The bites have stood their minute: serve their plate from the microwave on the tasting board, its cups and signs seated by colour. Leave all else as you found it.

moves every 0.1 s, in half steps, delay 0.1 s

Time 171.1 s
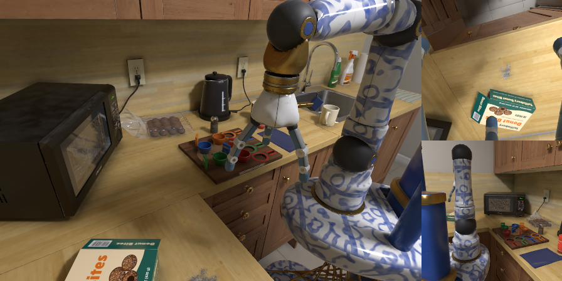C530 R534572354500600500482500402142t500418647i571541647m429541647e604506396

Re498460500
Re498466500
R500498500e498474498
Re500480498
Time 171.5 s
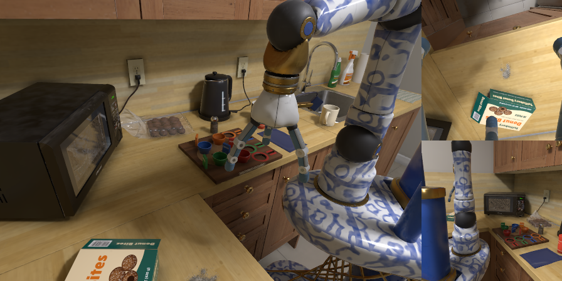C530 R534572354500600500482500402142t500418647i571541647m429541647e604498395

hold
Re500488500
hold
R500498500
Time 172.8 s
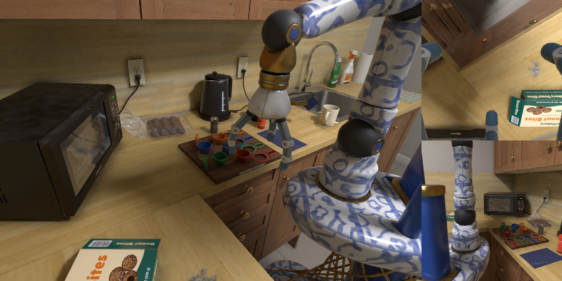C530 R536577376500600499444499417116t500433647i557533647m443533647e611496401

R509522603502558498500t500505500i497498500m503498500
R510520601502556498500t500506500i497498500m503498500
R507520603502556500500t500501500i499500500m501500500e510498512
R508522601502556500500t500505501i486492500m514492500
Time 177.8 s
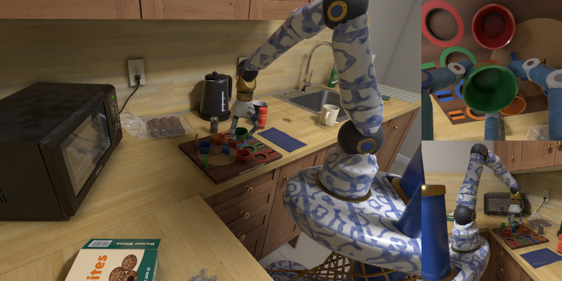C530 R538614461500600500401500517044t500468646i526516646m476515645e580501411

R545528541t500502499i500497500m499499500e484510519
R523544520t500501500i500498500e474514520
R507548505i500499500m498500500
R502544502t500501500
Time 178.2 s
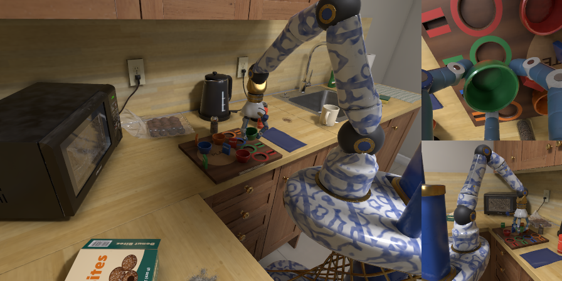C530 R546621468500600500402500519046t500467646i528515646m474515645e575504416

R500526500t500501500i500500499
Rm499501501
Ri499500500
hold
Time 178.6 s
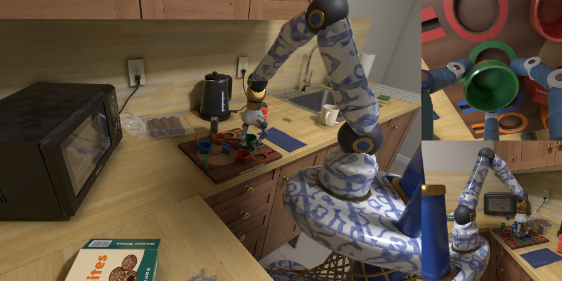C530 R546626468500600500402500519048t500467646i528516646m473516646e573505417

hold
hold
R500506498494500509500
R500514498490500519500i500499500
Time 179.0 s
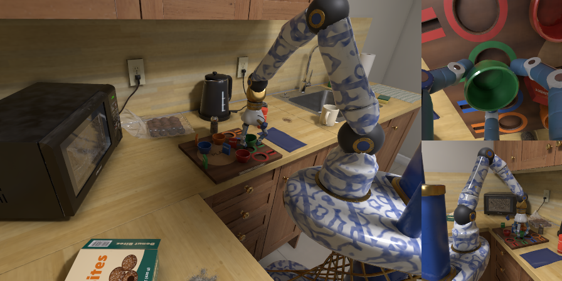C530 R546626468499600500402499519049t500468646i528516647m472516647e574505418

R502514498490500523500t500499500
R502512498490500521500
R500510498494500513500i499500500
R500506500
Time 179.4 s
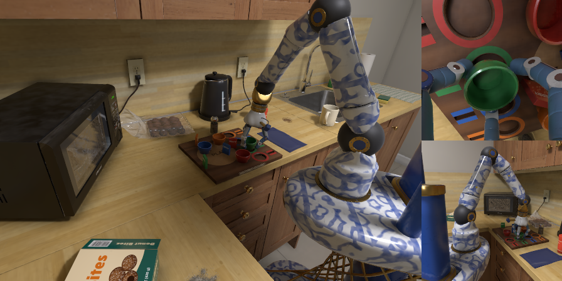C530 R546629467485599492403487520049t500467646i529516647m472516647e577506424

R500504500
R500506500
R500508502t500501501
R498510502t500500501
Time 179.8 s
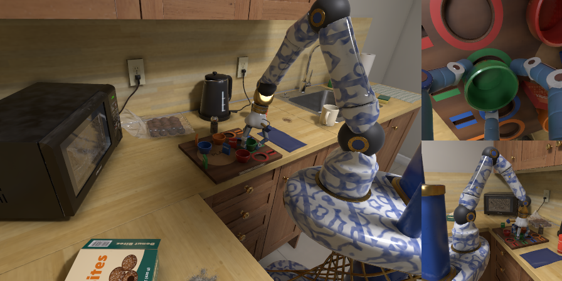C530 R546630467484598491403486519049t500468646i528516647m472516647e577506425

R498510502t500499500
Ri501500500m499500500
R498510502500500502500t500497500m499501500
Rt500496501i502501500m498501500
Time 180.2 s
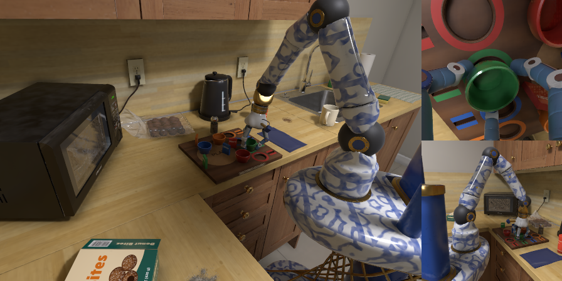C530 R546630467485598491403487520049t500468645i528517647m472517647e576506425

Rt500495501i503502500m497502500
Rt500492502i505503500m495503500
Rt500490503
Rt500489503
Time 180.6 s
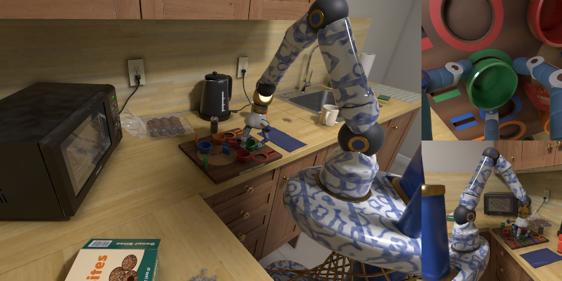C530 R546630467485598491403487520056t500467644i532519647m468519647e576506425

R500508500t500488503
Rt500487503
Rt500485504
Rt500484504
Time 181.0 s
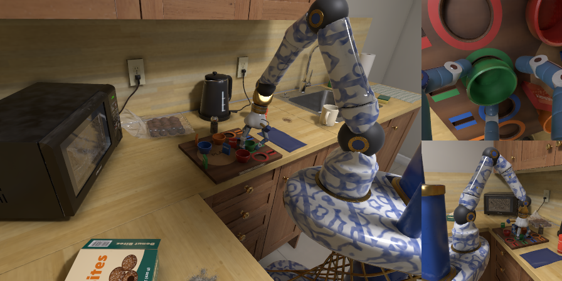C530 R546630467485598491403487520059t500466645i534520647m466520647e576506425

Rt500483504
Rt500483503
Rt500482503
Rt500481503
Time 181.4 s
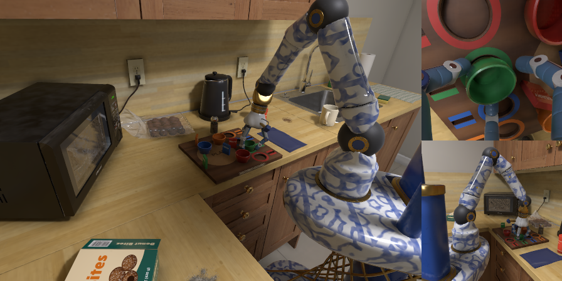C530 R545630467485598491403487520060t500465646i534520647m466520647e576506425

Rt500480503
R502510500502500490500t500479503
R500508502503498474500t500478502
R495506503504496466500
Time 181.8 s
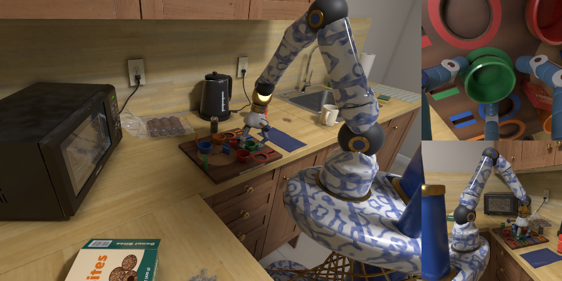C530 R545630467491599492402493520064t500459647i534520647m466520647e572508423

R497502504506498467500t500493500i498499500m501499500
R498500502506500477500t500506499i495497500m503497501
Rt500510499
Rt500509499
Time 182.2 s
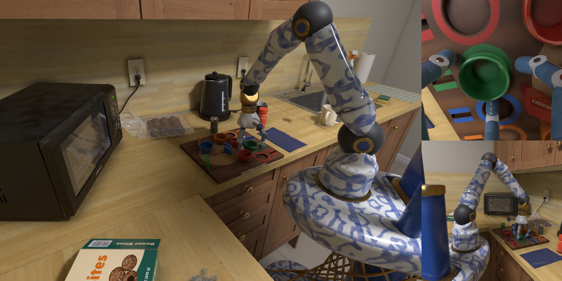C530 R545630468511599496402511518066t500450647i531518647m468519647e565511419

Rt500512500m502498500
Rt500512500
Rt500504499i493496498m506496498
Rt500507498i487492496m512492496
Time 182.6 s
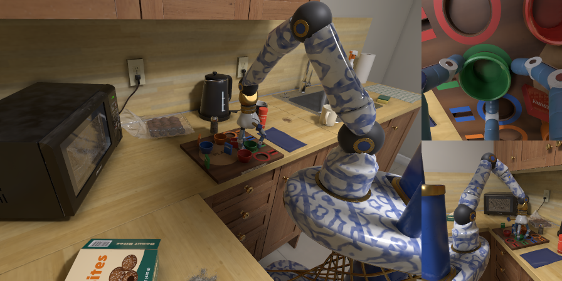C530 R546630468511599496402512518057t500459648i529517647m471517647e565511419

Rt500512496i483490493m517490493
Rm514492495
Ri487493495
R504490499504500511500m512493495
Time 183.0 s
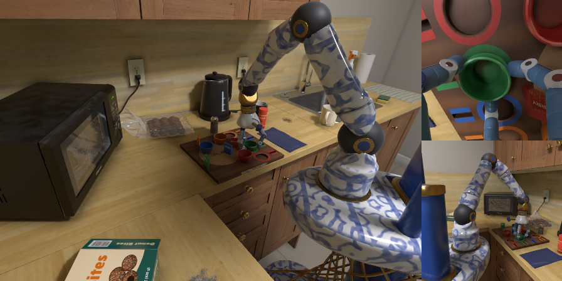C530 R545630468511599496402512518050t500459646i524514645m474514645e565511419

R509478496508500522500
R509478496507500518500
hold
hold
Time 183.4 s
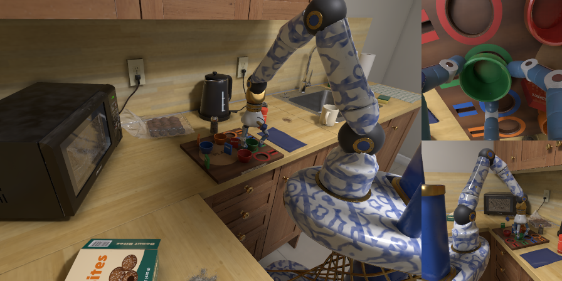C530 R547627468500600500402500519050t500459646i524514646m474515645e573506417

Ri488491495
hold
hold
hold
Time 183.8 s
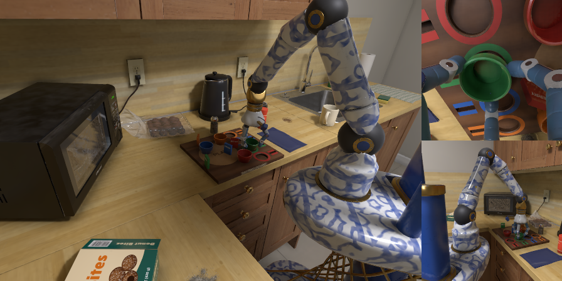C530 R546627468501600500402501519050t500459646i525514646m475515645e573506417

hold
hold
R496500501497500493500
R493500503493500484500m512491495
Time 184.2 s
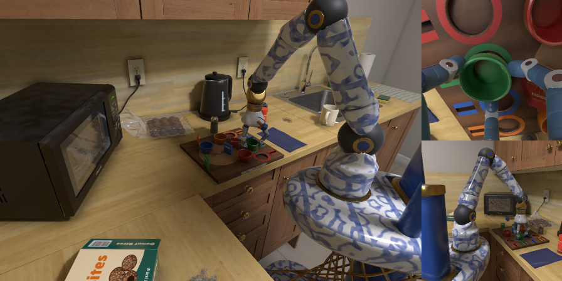C530 R546627468501600500402501519050t500459646i525514646m475515645e571506417

R495504503
R498506502499500496500
R502506500
R500508500
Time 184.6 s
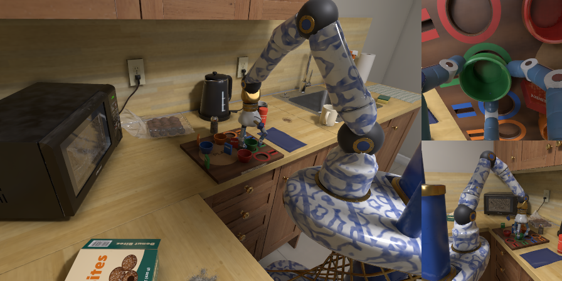C530 R546628468508600497402509518050t500459646i525514646m474514645e568509418

R500510500
R500510500
R500506500
R500504500
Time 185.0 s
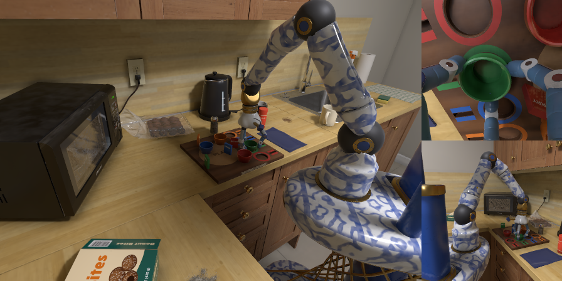C530 R546630468508600497402509519050t500459646i525514646m474514645e567509419

R500502500i488490494
hold
hold
Rt500506499i494495498m506495498
Rt500501500i500501500m501500500
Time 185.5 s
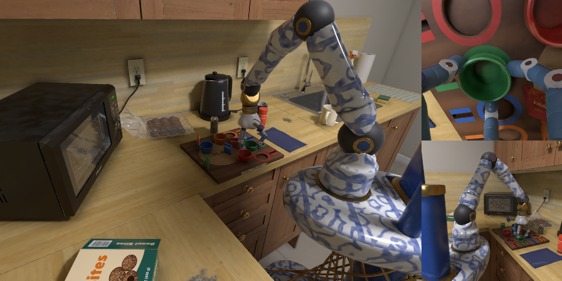C530 R546630468508600497402509519050t500459646i525514645m474514645e566510419

Rt500499500i501501500m499501500
Rt500499500i501501500m499501500
Rt500498500i502501500m498501500
Rt500497500i502501500m498501500
Rt500496500i503502500m496502500
Rt500498500m496502500
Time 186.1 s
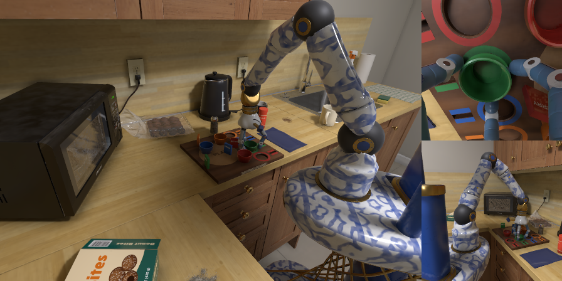C530 R546631468508600497402509519058t500454646i528516646m472516645e566510419

Rt500501500m496502500
Rt500503500i501500500
R504498501501500504500t500504500
R514494501506500513500
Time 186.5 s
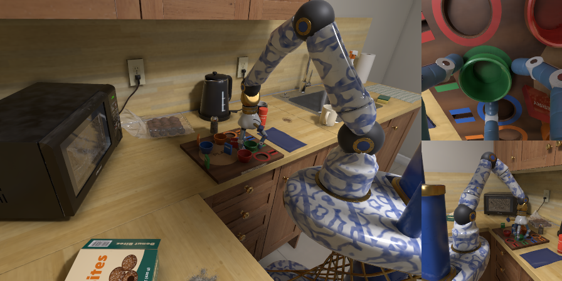C530 R546631468508600497402508518061t500456646i530517646m468518645e566510419

R516480501505500515500i503502500m497502500
R510460500502500509500i506504500m496502501
R495448485
R481446460500504500500
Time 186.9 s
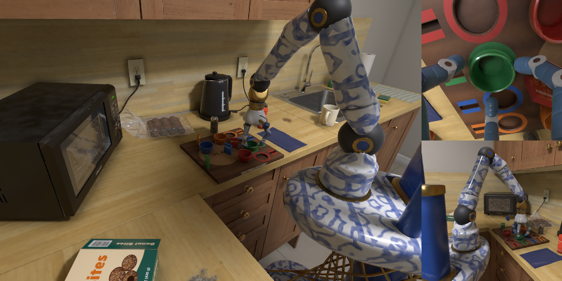C530 R547623467500600500402500519066t500458646i534520646m465520646e576504416

R473460436500508500500m499501500
R466482420500512500500m499501500
R465498424498510498500i501501500
R475500438498508500500
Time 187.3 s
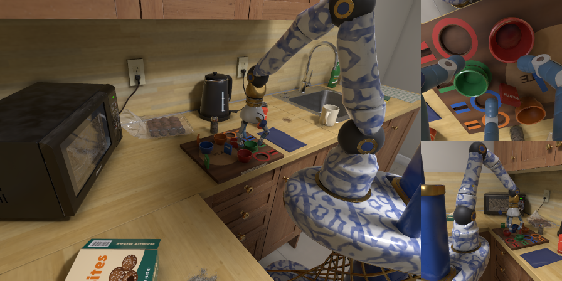C530 R542618453500600501403499525067t500458646i536521646m464521646e582500409

R485500463
R495500485
hold
hold
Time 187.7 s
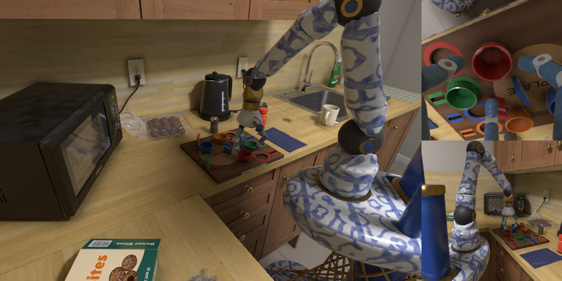C530 R539618446500600500404499527068t500458646i536521646m464521646e583499406

hold
R500518500
R500536500t500502500i498499500m502499500e465512500
R500542500t500505500i497498500m504498500e463516503
R500536500500500500500
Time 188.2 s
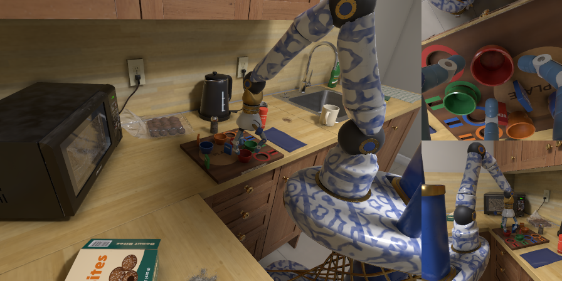C530 R539623446500600500404500527066t500459646i536521646m464520646e577502406

R502522500t500505500i497498500m504498500
Rt500505500i497498500m504498500
Ri497498500
Ri500500501
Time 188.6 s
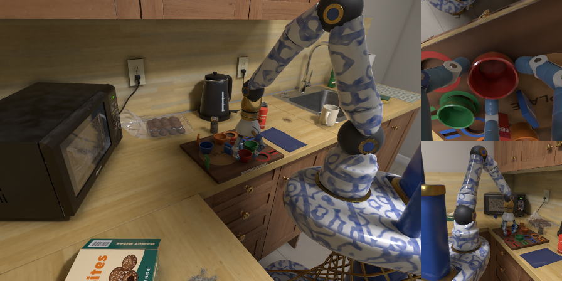C530 R539627446500600500404500528056t500465646i533519646m469518646e575503407

R500496500t500504499i495497499m505497499
R502478500t500509497i488493496m511493496
R509464504500504500500t500513496i483489494m515491494
R540470516500520500500i484490495
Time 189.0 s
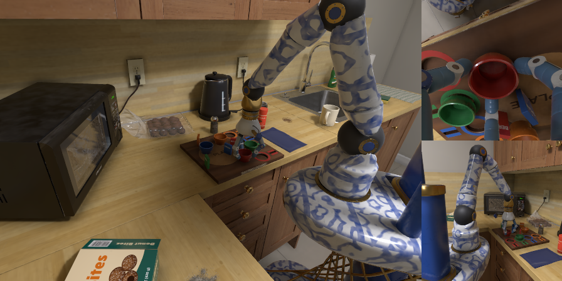C530 R539625446500600500404500528052t500467646i531519646m472516646e577502406

R568486527500538500500m514493495
R578496531500544500500
R572504528500540498500
R546518517500524498500m513494496
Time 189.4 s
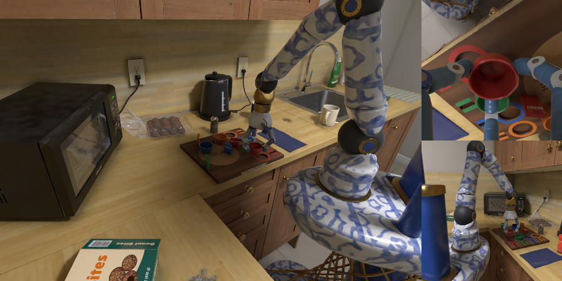C530 R553621452499600500415499552051t500467646i531518646m472516645e587499407

R519528508500510498500
R504520503
hold
Rt500510497i486491495
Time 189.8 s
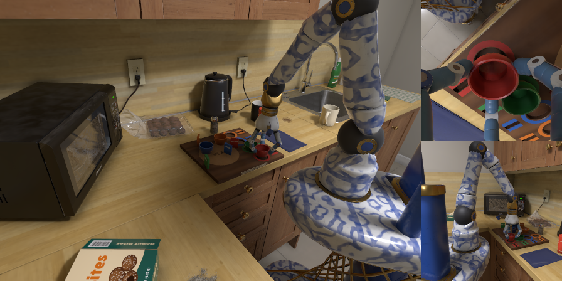C530 R558625454500600500419500559051t500467646i531518646m473516645e584500409

hold
hold
hold
R502504500
R504508501
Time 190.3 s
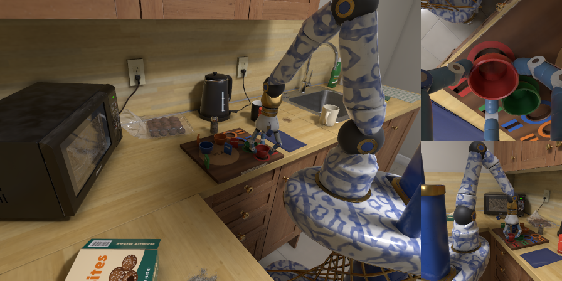C530 R558626454500600500419500559051t500467646i531518646m473516645e583500409

R504510501
R502512500
R500512500
R500512500t500508498i489492497m510496498
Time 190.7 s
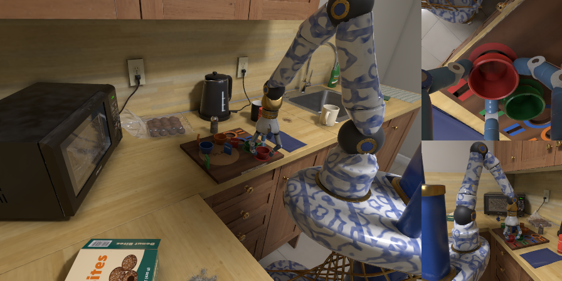C530 R558628454500600500419500559051t500467646i531518646m473516645e582500410

R500508500t500503499i496497499m503499499
Rt500499500i500501500m499500500
R500502500t500499500i501501500m499501500
Rt500498500i501501500m498501500
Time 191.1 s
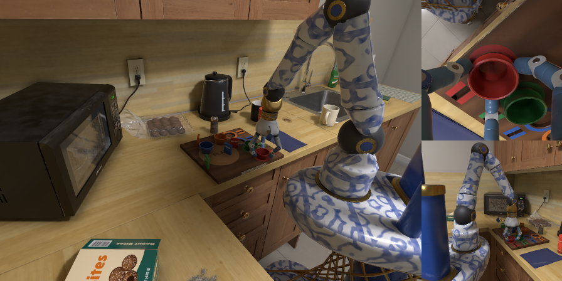C530 R558629454500600500419500559054t500465646i532519646m471516646e580501411

Rt500498500i502501500m498501500
Rt500497500i502501500m498501500
R500496500m498501500
R500474500t500498500m497502500
R496450499500498500500t500502501i498499501m501499501
